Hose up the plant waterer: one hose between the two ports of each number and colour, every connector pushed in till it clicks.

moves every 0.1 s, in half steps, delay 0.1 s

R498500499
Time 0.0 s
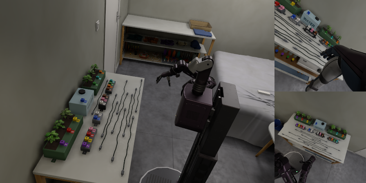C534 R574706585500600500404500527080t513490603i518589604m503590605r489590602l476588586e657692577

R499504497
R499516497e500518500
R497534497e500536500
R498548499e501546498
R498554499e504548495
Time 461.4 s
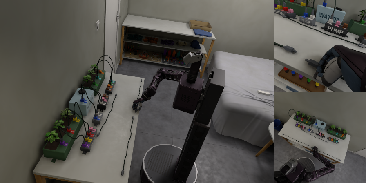C534 R528770572495589455401500511000t515530590i516545591m506537559r491534553l483533548e581721650

R491454507511498498500m500500497r500500498l500500498
R483450515520496497500r500500498l500500498
R472448523529494496500
R464450527536494497500m500500498r500500498l500501498
R458454531539492498500
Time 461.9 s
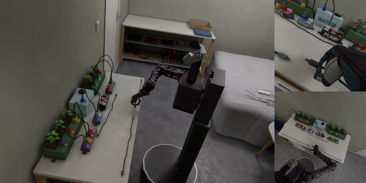C534 R525759575498594466400500508000t515530590i516545591m506537556r492534550l482533545e575711650

R453460533541492499500e464430482
R448466536541492499500m500501498r500501499l500501499e463436473
R446472535539494498500e464434471
R446476535539494500500t501508496i502492495r500501499e468430466
R444474534539492500500t501510495i502490494r500501499l500501499e468428460
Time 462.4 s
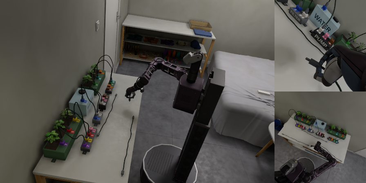C534 R511750586501600503400501502000t515530590i516545591m506538553r492535548l482534543e566694645

R444476534540492501500t501512494i502489493e473436459
R446476535540492503500t501513493i503487492e477452461
R447478537540492503500t502515492i503486491r500501499e480468464
R447478542540492503500t502516491i503485489e481478467
R449482543540492503500e484484470
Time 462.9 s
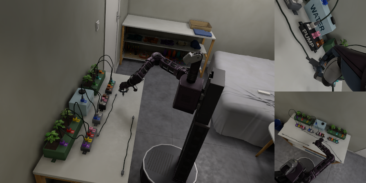C534 R498744596499594534400500495000t515530590i516544591m506538553r492536547l482535542e559680635

R450484545539492504500
R452486546539492504500
R455488549541492505500
R457490550540492507500
R458492552540492507500
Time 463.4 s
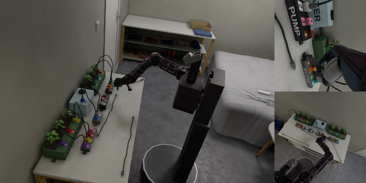C534 R484740610492575566401501488000t515530590i516544591m506538553r492536547l482535542e556678628

R460494553538494506500
R460496553538492506500
R460500553538492506500e493538497
R461506551538492508500e496556505
R463516550538492508500e493568502
